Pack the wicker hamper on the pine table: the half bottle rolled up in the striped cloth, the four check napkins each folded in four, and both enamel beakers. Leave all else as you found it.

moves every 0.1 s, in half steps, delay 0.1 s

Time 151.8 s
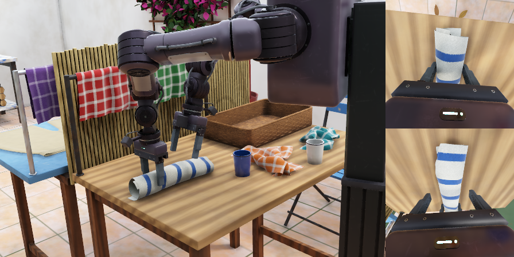C517 R485620582474595481568504427096e549516640 L462635561503600496432505573062e468527499

R507492502513500509500 L499498502484500486500
R505494503507500504500 L499498502486500487500
L499496502487500489500
L500498500487500489500
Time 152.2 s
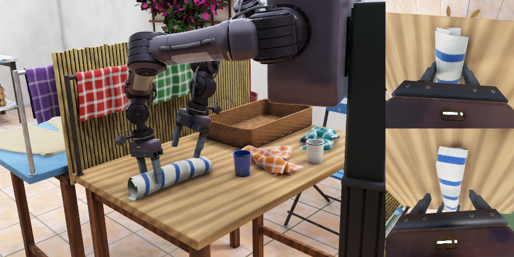C517 R486619582469594489568514428096e548514640 L461635562515598484434522571062e472529511

L500496502489500490500
hold
hold
hold
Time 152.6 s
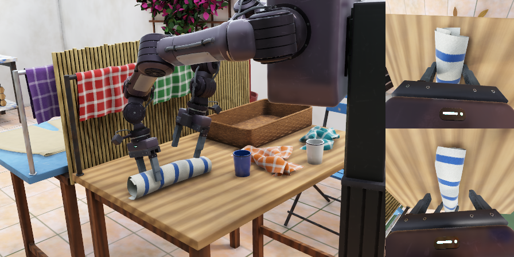C517 R486619583469594488568514428096e548514640 L460635562520595478435530570062e477532520

hold
L503498495
L502498493498500499510
L502498493498500499504
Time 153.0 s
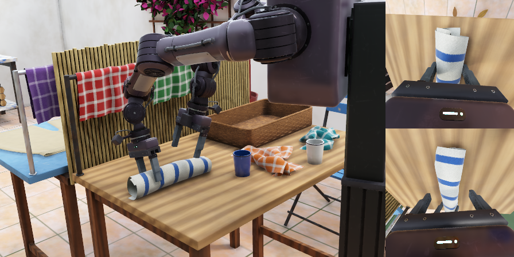C517 R486619582469594488568514428096e548514640 L460635562520595478435530570062e477531520

hold
hold
hold
hold
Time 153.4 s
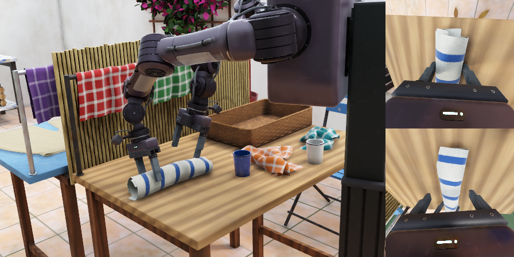C517 R486619582469594488568514428096e548514640 L460635562521595477435531570066e477532521

L503498497500500500510
hold
hold
L501498498
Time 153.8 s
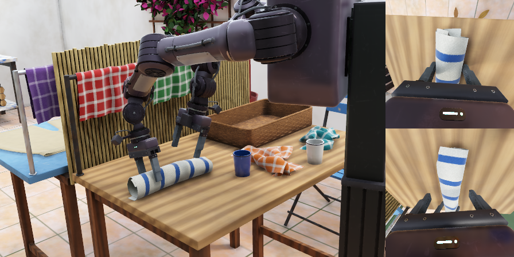C517 R486619583469594488568513428096e548514640 L460635562521595477435531570067e477532521

hold
hold
L503496497500500500506
L502486500502500501500
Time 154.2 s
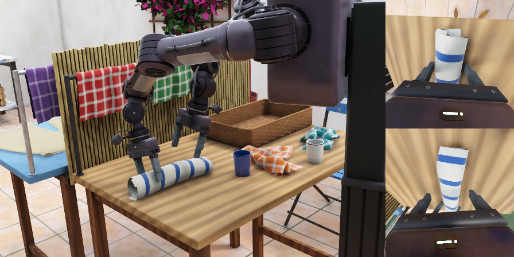C517 R486619582469594488568514428096e548514640 L460635562521595477435531570081e477532521

L498474500503500503508
L492460500505500505500e488468485
L489450497508500506500e481450476
L486444487511500510500e476448455
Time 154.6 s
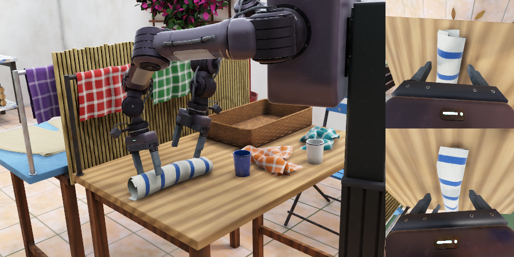C517 R486619583469594488568513428096e548514640 L459628562518596480434527571090e475527518

L484444479513500511500e476454438
L482450472513502509500
L481456468514506505493
L479462466516514498500
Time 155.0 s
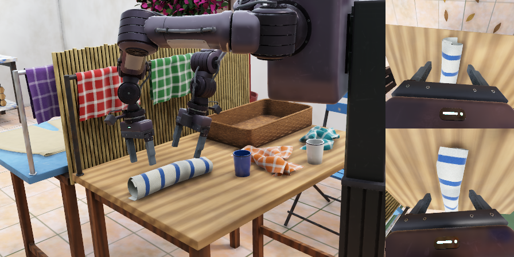C517 R486619582469594488568514428096e548513640 L455617558511599489434515573090e469516504

L480470462516520492488
L481474459518522489500
L479474458518522489492
L481474457518522491500
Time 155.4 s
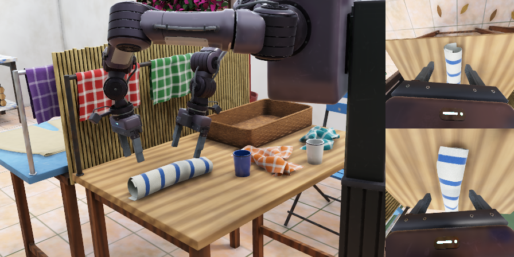C517 R486619582469594488568513428096e548513640 L450610549516599501446508584073e467511488

L482474461518522491500
L486480471514518492500
L491486480509512494500
L498492490
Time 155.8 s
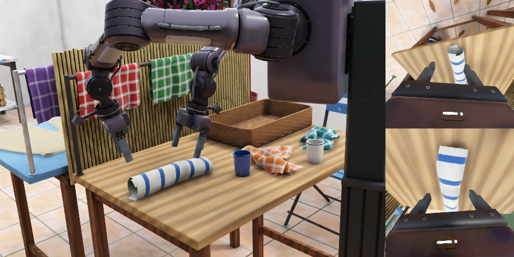C517 R486619582469594488568514428096e548513640 L445606542523597510460500592072e467509477

L501496498500500500497
hold
hold
hold
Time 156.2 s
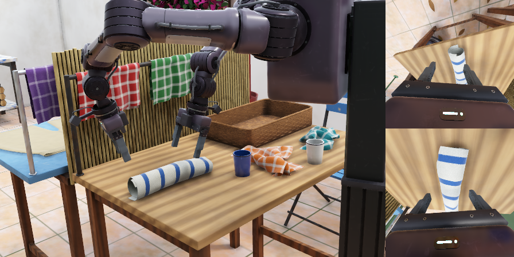C517 R486619582469594488568514428096e548513640 L445605541524597510461500592069e467509476

hold
hold
R497502495502500500500
R488504487504502499500
R480504478507502496500
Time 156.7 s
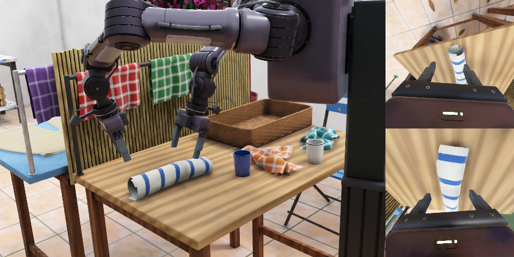C517 R485620582469595489568514428096e547514639 L445605541524597510461500592069e467509476

R473506474511502495500
R470508471513502495500
R470508471511502495500
R470506471511502495500
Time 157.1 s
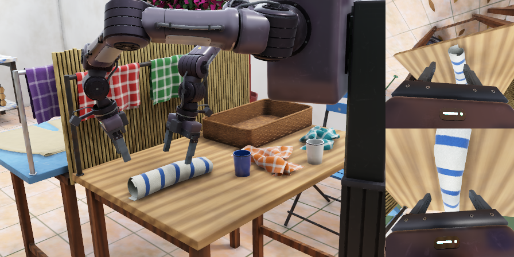C517 R478621575473596497567517428096e538515629 L445605541524597510461500592069e467509476

R473506474512502497500e459506436 L504498501
R478504479508502498500
R486500487506502499500
R497500495
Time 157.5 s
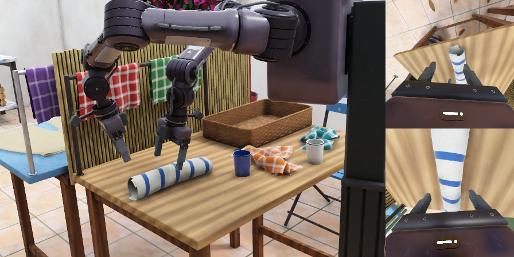C517 R472623570476597505567520428096e530517617 L445605541524597510461500592069e467509476

hold
R502498501
hold
hold
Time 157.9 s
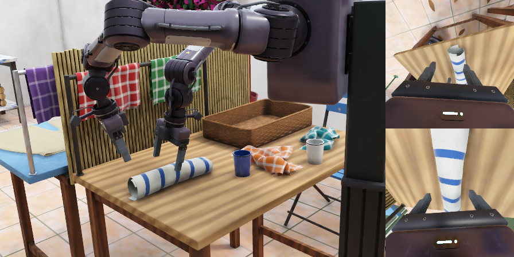C517 R472623570476597506566521428096e529517615 L445605541524597510461500592069e467509476

hold
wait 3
R503504503
R500512502500500500497
R499522502
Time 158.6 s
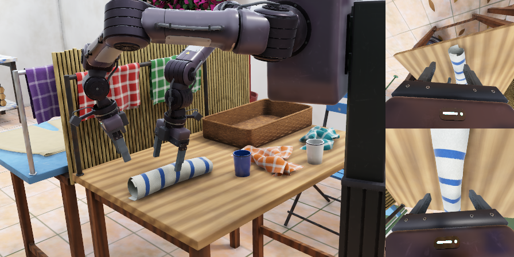C517 R472624570476597506566521428096e529517615 L445605541524597510461500592069e468509476

R496528501
R496530501
R494530501500500500492
R496530501
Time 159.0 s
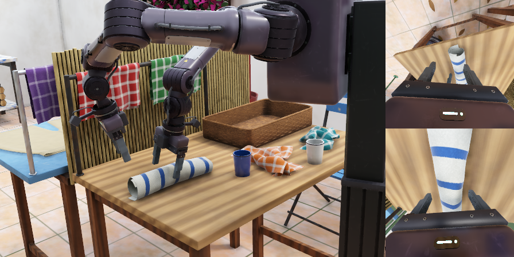C517 R470630570476597506567521428087e528521614 L445605541524597510461500592069e468509476

R497528503
R499522502
R499514502
hold
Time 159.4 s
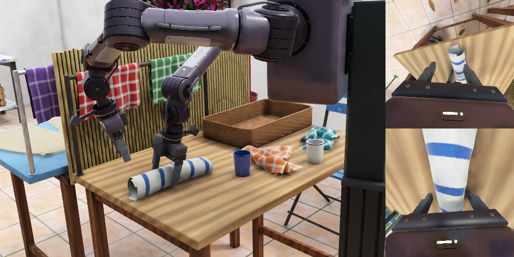C517 R469636570476597506567520428087e527526612 L445605541524597510461500592069e467509476

R502500500
R502498500500500502481
hold
hold
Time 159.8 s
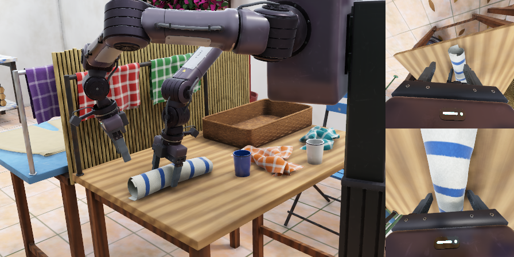C517 R469637570476597506567521428087e527527611 L445605541524597510461500592069e467509476

hold
hold
hold
R502498501500500500460
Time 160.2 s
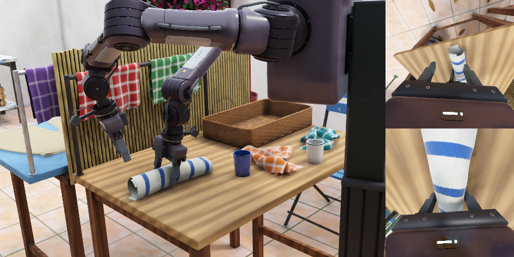C517 R469637570476597506567521428068e527527611 L445605541524597510461500592069e467509476

R502498501500500500460
R502498501500500500490
R502498501500500500490
R502498501500500500490
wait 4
R502486501e497488497
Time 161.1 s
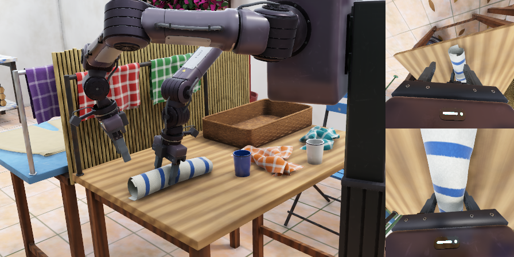C517 R469637570476597506567521428062e527527611 L445605541524597510461500592069e467509476

R504470501498500500500
R504450501498500499500
R508432506497500497500
R516432514495500497500
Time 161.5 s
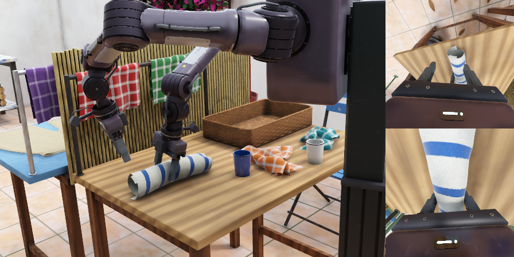C517 R469632571477597505567519428062e528523613 L445605541524597510461500592069e468509476

R525444526495500497500
R533454539495500495500e526472545
R536458544493500496500e530468546
R539462548495500495500
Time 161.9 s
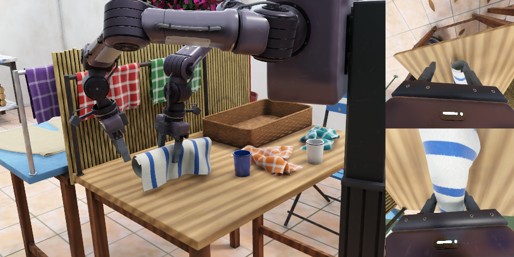C517 R473620576480598501567514427062e533515622 L445605541524597510461500592069e468509476

R541464547494500493500
R541462547494500493500
R542462549495500495500
R542464549495500495500
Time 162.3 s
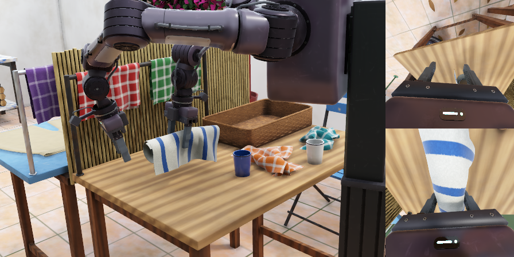C517 R482613587485599496568507427062e542509633 L445605541524597510461500592069e467509475

R542464549495500495500e546480536
R542470549495500495500e545480532
R542476551495500495500e550486533
R543482553495500495500e546494527
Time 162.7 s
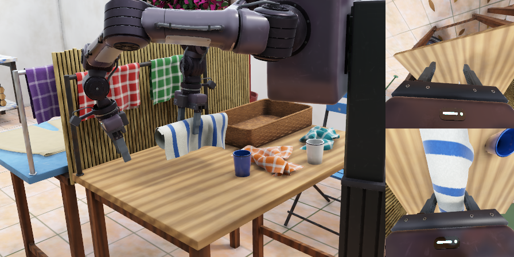C517 R490606598489599491568501427062e553505643 L445605541524597510461500592069e468509475

R543488555497500497500e551496528
R545492554497500497500e547496523
R545494554497500497500e549500522
R543492553497500497500e549502520
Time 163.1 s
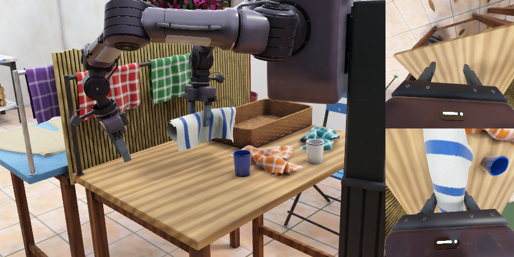C517 R500604610492599488568497427062e566503649 L445605541524597510461500592069e467509476

R543492553495500497500e548500517
R543492555497500497500e545500513
R545494554497502497500e544504511
R543492553497502497500e549516514
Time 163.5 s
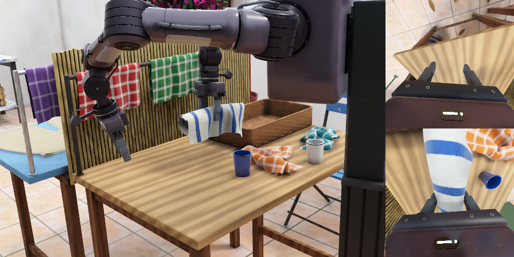C517 R509604622495599485568493427062e578504654 L445605541524597510461500592069e468509476

R543492553497500497500
R545494554497500497500
R543492555497500497500
R543492553497500497500
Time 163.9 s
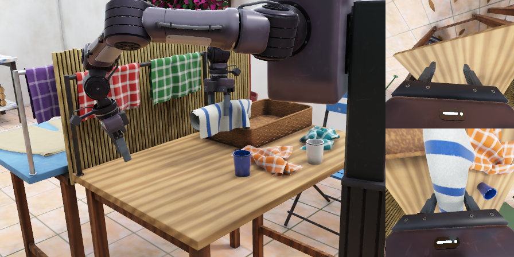C517 R518604635497598482567489427062e589507656 L445605541524597510461500592069e468509476

R543494553497500497500
R543494553497500497500
R543492553497500497500
R545492553497500497500e514496498
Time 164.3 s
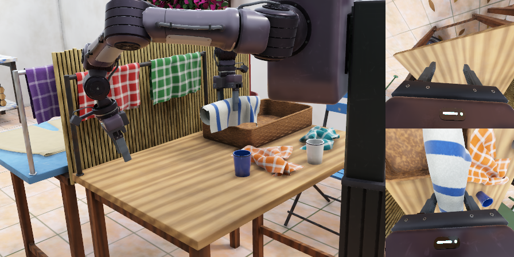C517 R528603647499598479567485427062e598508657 L445605541524597510461500592069e467509476

R544494551497500497500
R544494551497500497500
R546496550
R546496550500500498500
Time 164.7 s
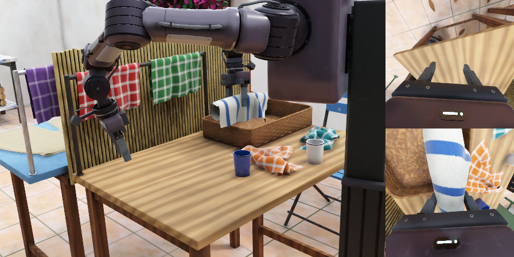C517 R537603660502597476567481428062e603509657 L445605541524597510461500592069e467509476

R546496550499500496500
R544496551497500497500
R545498548
R543500547500500498500e490496501
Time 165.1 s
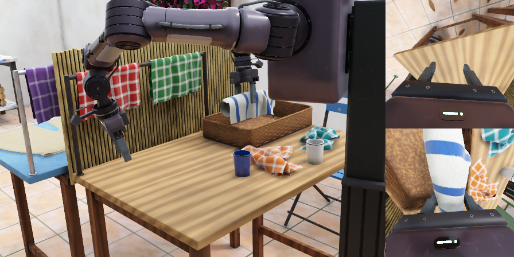C517 R547604672504597474566478428062e606510656 L445605542524597510461500592069e467509476

R540506541499500496500e478492502
R529518532e474500503
R520534520500500498500e474518505
R511546510e477526506
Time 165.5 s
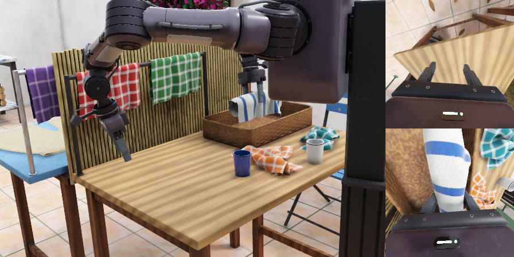C517 R556608682505596473566477429062e605510657 L445605542524597510461500592069e467509476

R506554500500500500500e474528503
R503544497e480526503
R501526498
R501508498
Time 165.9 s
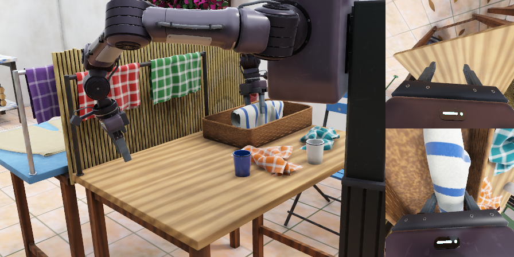C517 R557620683506596473566476429062e602516657 L445605542524597510461500592069e467509476

hold
R501492496
hold
hold
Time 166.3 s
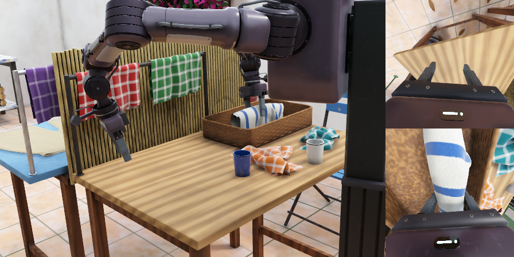C517 R557622683506596473566476429062e602517657 L445605541524597510461500592069e467509476

hold
R501492496
R500492494
hold
R499492496
hold
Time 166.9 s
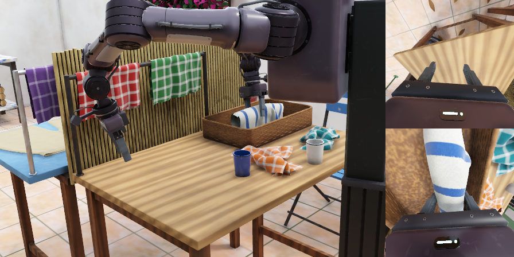C517 R557621683506596473566476429062e602517657 L445605541524597510461500592069e467509476

hold
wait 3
R503496495
R501502498
R501508498
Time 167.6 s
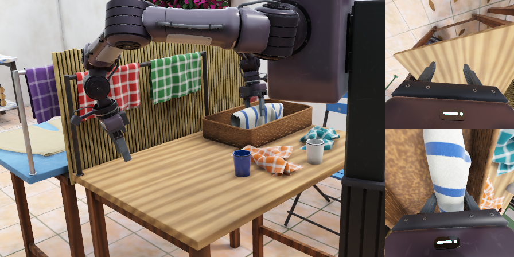C517 R557622683506596473566476429062e602517657 L445605542524597510461500592069e467509476

R501512498
R501514498500500502500
R503512497e496516499 Le498500509
R507510494502500501500
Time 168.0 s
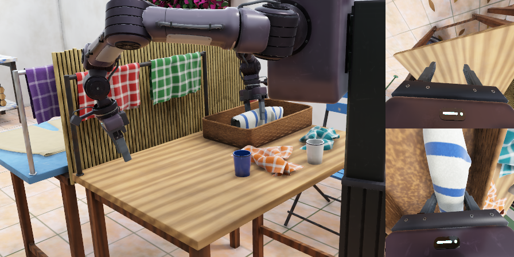C517 R557626683505596473566477429062e601519657 L445605542524597510461500592069e467509476

R508508490502500501500
R509506487502500501500
R512504484502500501500
R514504484503500503500
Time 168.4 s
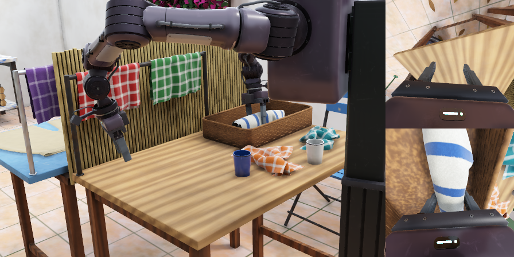C517 R559629682504597475566478428062e603521657 L445605541524597510461500592069e468509476

R514502482
R514502482500500502500
R511502485503500503500
R509500487
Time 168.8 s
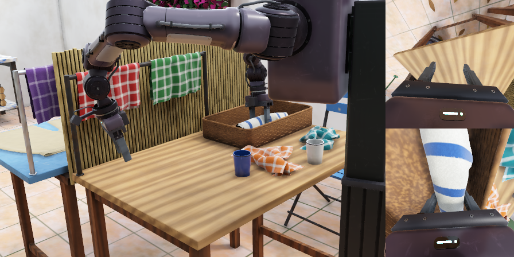C517 R562631678502597476567481428062e609521656 L445605541524597510461500592069e468509476

R508498490
hold
hold
hold
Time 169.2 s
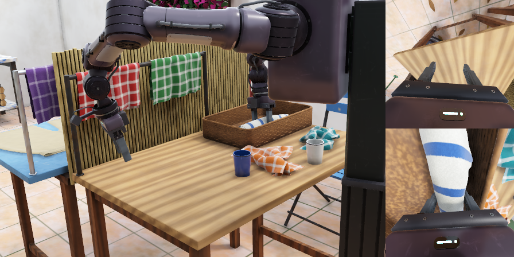C517 R563633677502597477567482428062e611521656 L445605541524597510461500592069e467509476

hold
R501494498
hold
R501496498
R501498498
R501498496
